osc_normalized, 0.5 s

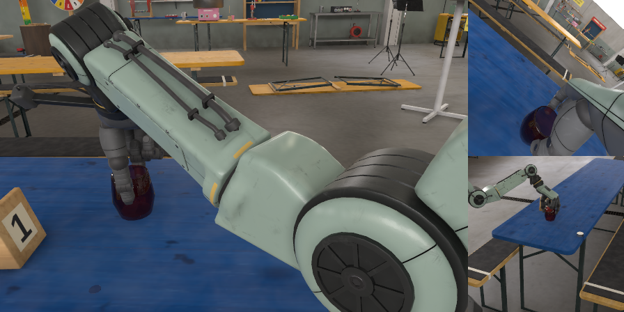R 585 467 841, -1 -1 -100, 100 0 -1, 39, tips 20 17 149, 20 95 150, 8 54 76, -14 52 68. Camera 61 302 1116, 91 0 -41, -1 -100 -2

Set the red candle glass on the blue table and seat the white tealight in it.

[0.018, 0.055, -0.079, 0.000, 0.000, 0.000, 0.59, -0.008, -0.062, 0.012, -0.009, 0.058, 0.007, 0.000, 0.000, 0.000, 0.000, 0.000, 0.000]
